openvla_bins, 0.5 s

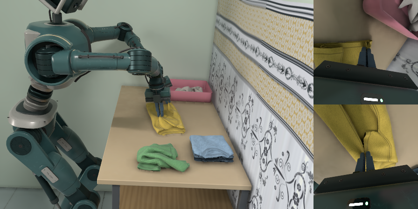R 17 42 1542, 12 90 42, 99 -6 -15, 5. L 56 -20 1731, 40 81 43, 90 -43 -4, 2. Base. Camera 646, 6 -93 -37

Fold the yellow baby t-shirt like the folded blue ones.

125 135 115 128 163 117 16 128 128 128 128 128 128 0 128 128 128
